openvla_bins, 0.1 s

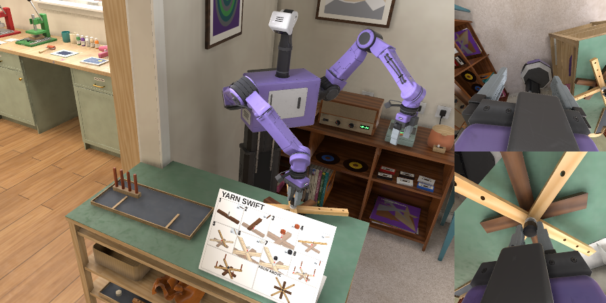R 278 201 1626, -3 87 50, 60 42 -69, 29. L 755 -57 1702, -3 87 49, -78 29 -56, 94. Base. Camera 1075, 3 -87 -50

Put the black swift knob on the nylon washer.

127 128 129 128 128 128 46 128 128 128 128 128 128 255 128 128 128
